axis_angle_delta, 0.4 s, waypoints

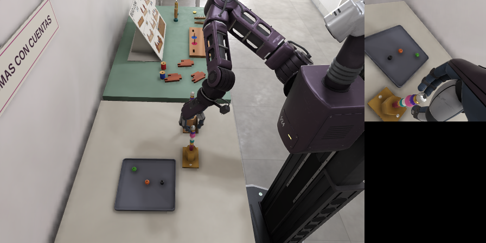R 395 -83 185, -14 -1 -99, 99 5 -14, 22, tips 13 22 104, 20 56 105, 6 57 105, -8 34 55, -18 32 50. Base. Camera 501 466 832, -8 -66 -74, -100 9 3

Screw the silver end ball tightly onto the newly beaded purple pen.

position: 0.2 0.0 0.1; gripper: 1.0; thumb: 0.0 0.4 0.1; index: 0.0 -0.7 0.0; middle: 0.0 -0.9 0.0; ring: 0.0 -0.1 0.1; little: 0.0 0.0 -0.1
base: 0.0 0.0 0.0
